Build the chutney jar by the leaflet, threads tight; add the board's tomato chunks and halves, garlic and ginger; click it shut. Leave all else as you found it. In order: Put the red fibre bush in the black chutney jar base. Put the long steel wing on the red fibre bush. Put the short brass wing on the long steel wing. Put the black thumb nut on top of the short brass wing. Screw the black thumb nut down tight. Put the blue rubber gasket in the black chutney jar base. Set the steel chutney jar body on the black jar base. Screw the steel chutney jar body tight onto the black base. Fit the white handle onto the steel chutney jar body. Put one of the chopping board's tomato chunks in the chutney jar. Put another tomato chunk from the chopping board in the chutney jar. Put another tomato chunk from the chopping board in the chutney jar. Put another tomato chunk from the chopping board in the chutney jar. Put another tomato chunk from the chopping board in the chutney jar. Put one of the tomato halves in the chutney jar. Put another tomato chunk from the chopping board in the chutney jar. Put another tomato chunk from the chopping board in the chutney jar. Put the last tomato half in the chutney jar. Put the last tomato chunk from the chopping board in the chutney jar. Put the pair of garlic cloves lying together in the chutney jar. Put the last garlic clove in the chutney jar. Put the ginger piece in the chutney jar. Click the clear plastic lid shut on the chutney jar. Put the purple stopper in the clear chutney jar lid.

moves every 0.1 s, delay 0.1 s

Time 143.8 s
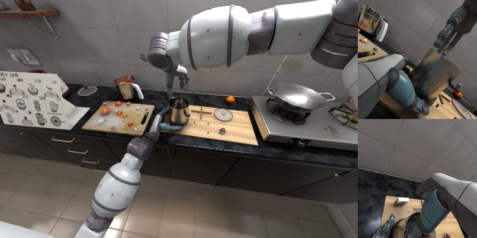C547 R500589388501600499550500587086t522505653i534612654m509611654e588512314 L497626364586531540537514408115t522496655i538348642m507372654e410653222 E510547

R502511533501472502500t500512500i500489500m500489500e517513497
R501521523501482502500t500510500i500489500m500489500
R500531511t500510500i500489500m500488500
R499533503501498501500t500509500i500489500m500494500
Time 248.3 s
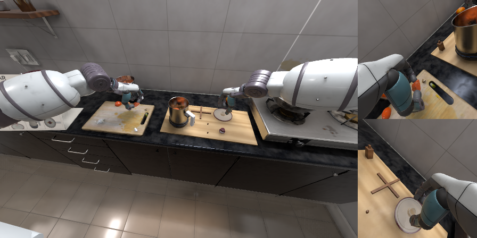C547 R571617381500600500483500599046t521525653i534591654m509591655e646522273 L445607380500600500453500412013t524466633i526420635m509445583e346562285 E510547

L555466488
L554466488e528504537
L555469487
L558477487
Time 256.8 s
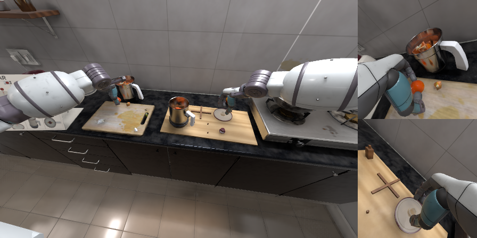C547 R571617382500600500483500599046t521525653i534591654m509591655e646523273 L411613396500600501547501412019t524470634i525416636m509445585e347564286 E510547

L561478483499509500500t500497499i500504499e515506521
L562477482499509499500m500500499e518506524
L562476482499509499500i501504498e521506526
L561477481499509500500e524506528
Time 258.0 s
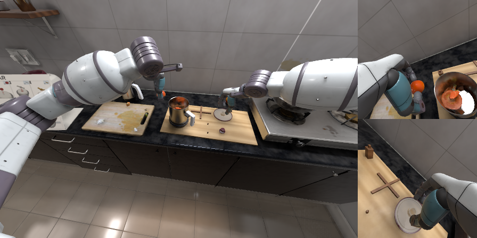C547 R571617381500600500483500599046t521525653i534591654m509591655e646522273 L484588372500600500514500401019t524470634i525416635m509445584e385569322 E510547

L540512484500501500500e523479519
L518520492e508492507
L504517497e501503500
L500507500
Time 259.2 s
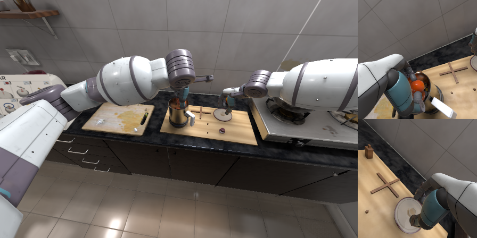C547 R571617381500600500483500599046t521525653i534591654m509591655e646523273 L503594366500600500514500401019t524470634i525416635m509445585e396566328 E510547

hold
hold
L500501500t500499499i500502499
Lt499500500i500501500
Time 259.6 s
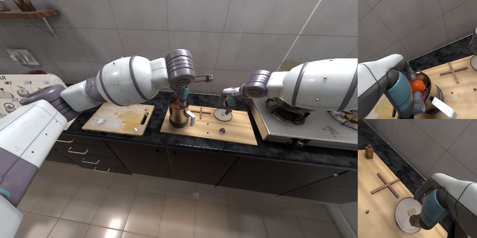C547 R571617381500600500483500599046t521525653i534591654m509591655e646523273 L503594366500600500514500401019t524470634i525416635m509445585e396566328 E510547

L500501500t500501500i500499500
L498500501500501500500
L487494506501506500500t500502500i500498500
L474488512502515501500t500503500i499496500m500500502
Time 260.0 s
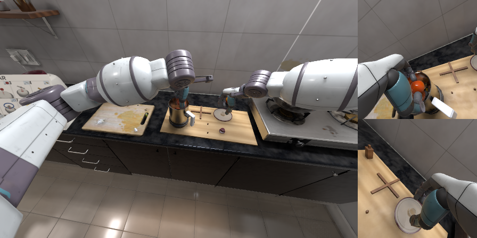C547 R571617381500600500483500599046t521525653i534591654m509591655e646523273 L502595366500600500512500401020t524471634i525415635m509445585e393566327 E510547

L460491518502528503500t500504500i499495500m500500505e444483470
L450498522503538504500m500500506e432482457
L442505525504540504500m500500505e430485448
L439509527504537503500m500500503e440488448
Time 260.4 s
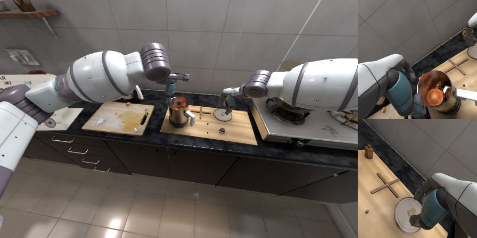C547 R571617381500600500483500599046t521525653i534591654m509591655e646523273 L482593376494600506463503407026t524475634i525410636m509445591e368559312 E510547

L440512528503532502500t500499500m500500502e452489453
L443513527503530502500e463486461
L445513526503528502500e474489470
L447512524502526502500e482493478
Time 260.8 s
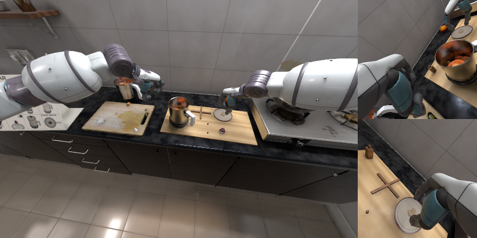C547 R571617381500600500483500599046t521525653i534591654m509591655e646523273 L461597386494599512429504430026t524474634i525410636m509445592e352554296 E510547

L449512523502525502500
L450512523502525502500
L450512523502525503500
L449513524502526503500
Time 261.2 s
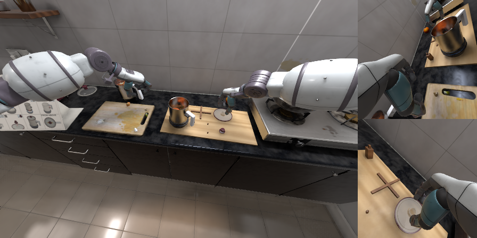C547 R571617381500600500483500599046t521525653i534591654m509591655e646523273 L437602397497598517406503465026t524474634i525410636m509445593e349554292 E510547

L447514525502527503500
L453521522502522503500e510507512
L466530516501513503500e509507511
L480528509501506502500
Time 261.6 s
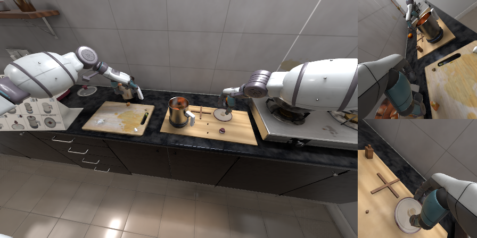C547 R571617381500600500483500599046t521525653i534591654m509591655e646523273 L420609406500598520400502494026t524474634i525410636m509445593e352558295 E510547

L491517504
L498505501
hold
hold
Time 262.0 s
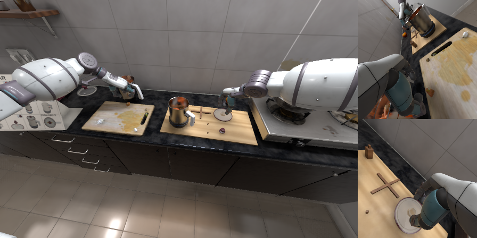C547 R571617381500600500483500599046t521525653i534591654m509591655e646523273 L416615408500598521400501497026t524474634i525410636m509445593e353559296 E510547

hold
L496506499t500498500i500502500
L493512498t500497499i500503499m500500499
L494516498t500498500i500502500m500500501
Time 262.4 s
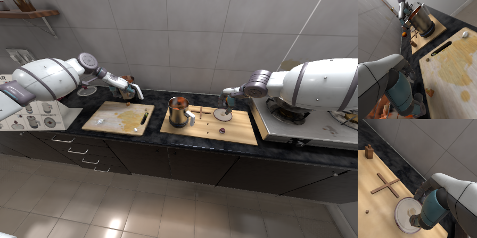C547 R571617381500600500483500599046t521525653i534591654m509591655e646523273 L415617407500598521400500497024t524472634i525411635m509445592e352560295 E510547

L498517500t500499499i500502499m499500500
L500520500i500499500m500500501
L501520500i500499500
L500519500i500499500
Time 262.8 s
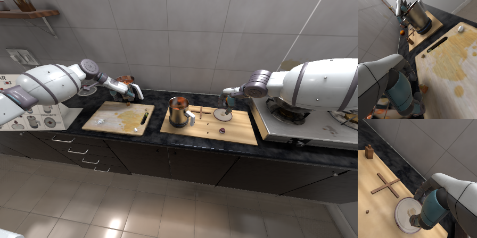C547 R571617381500600500483500599046t521525653i534591654m509591655e646523273 L414625407500598521400501497022t524471633i525412635m509445593e353563295 E510547

L500518500
L500515500e501502500
L500511500
hold
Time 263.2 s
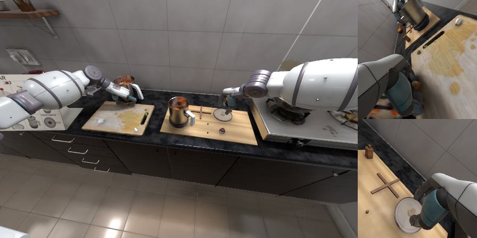C547 R571617381500600500483500599046t521525653i534591654m509591655e646522273 L414631407500598521400500497022t524471633i525412635m509445593e354564295 E510547

Lt500500501i500500501
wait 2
Lt500497500i500502501
Lt500495500i500504501
hold
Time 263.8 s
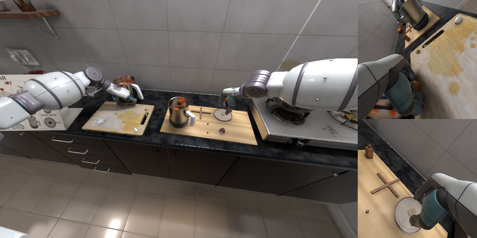C547 R571617381500600500483500599046t521525653i534591654m509591655e646523273 L414631407500598521400501497018t524468634i525414635m509445593e353565295 E510547

L499503500i500505501
Lt500498500i500505501
hold
Lt500498499i500505500
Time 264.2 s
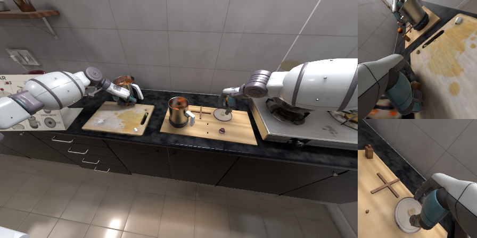C547 R571617381500600500483500599046t521525653i534591654m509591655e646523273 L414631407500598521400501496014t524466634i526418635m509445593e353565295 E510547

Lt500498499i500505500
Lt500498500
Lt500500501i500501500
Lt500500499m500500499
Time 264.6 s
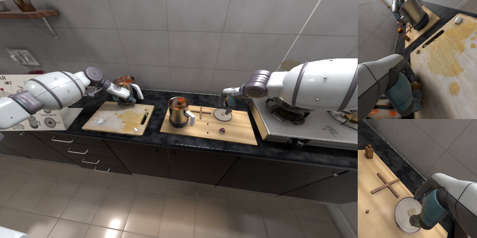C547 R571617381500600500483500599046t521525653i534591654m509591655e646523273 L414631407500598521400501496011t524465634i526422635m509445593e353565295 E510547

Lt500499499i500501500m500501496
Lt500498499i500503500
Lm500500496
L499502500m500500496
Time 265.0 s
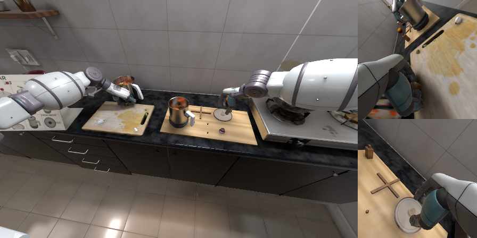C547 R571617381500600500483500599046t521525653i534591654m509591655e646523273 L414632407500598521400501497010t524464633i526422634m509446589e353565295 E510547

Lt501498499m500500496
L499498500t501497499m500500496
L499492500
L502479499m500499498
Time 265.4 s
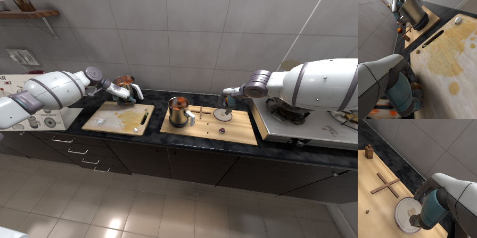C547 R571617381500600500483500599046t521525653i534591654m509591655e646523273 L414630407500598521400500497008t524463632i526423635m509446584e353564295 E510547

L508464496
L522458491498499500500t500499500i500502500m500500501
L540463483496497500500e499487503
L554469478495495499500t499499501i500502501m500501509e501489505
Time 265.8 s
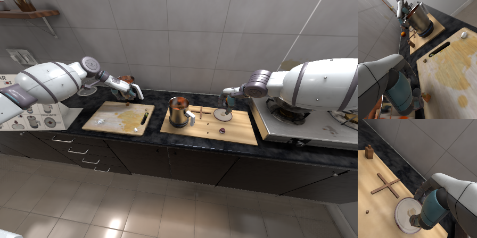C547 R571617381500600500483500599046t521525653i534591654m509591655e646523273 L426614402499598518400500494005t525461632i527426635m509446585e352559295 E510547

L558472476495494499500t499496501i500504501e503490507
L559473475494495499500i501504501
L558473475494495498500t500495500i501505500
L538482484t501496500i501505500
